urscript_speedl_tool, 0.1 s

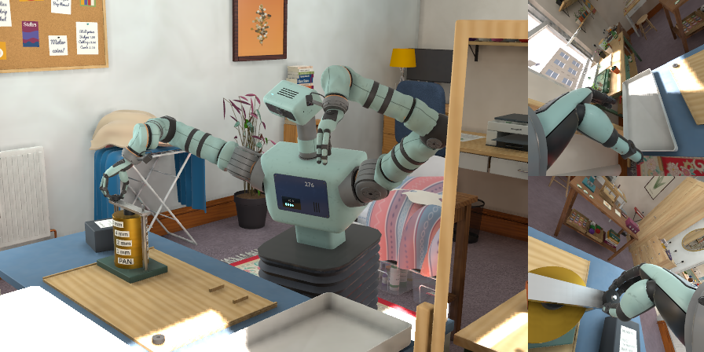R -442 515 1842, 1 100 0, -98 0 -22, 20, tips 12 23 104, 19 56 105, 3 57 105. L 153 324 1535, 1 100 0, 28 0 96, 81, tips 13 10 103, 18 -89 104, 3 -90 105. Base. Camera 1557, 0 24 97, 100 -1 0

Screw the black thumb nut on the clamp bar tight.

speedl(in_tool([0.001, 0.004, -0.001, -0.01, 0.00, 0.02]), a=5) # right
rq_move(238) # right
set_thumb([0.000, 0.000, 0.000]) # right
set_index([0.000, 0.000, 0.000]) # right
set_middle([0.000, 0.000, 0.000]) # right
speedl(in_tool([-0.003, 0.000, 0.000, 0.00, 0.00, 0.00]), a=5) # left
rq_move(0) # left
set_thumb([0.000, 0.000, 0.000]) # left
set_index([0.000, 0.000, 0.000]) # left
set_middle([0.000, 0.000, 0.000]) # left
set_base([0.000, 0.000, 0.00])
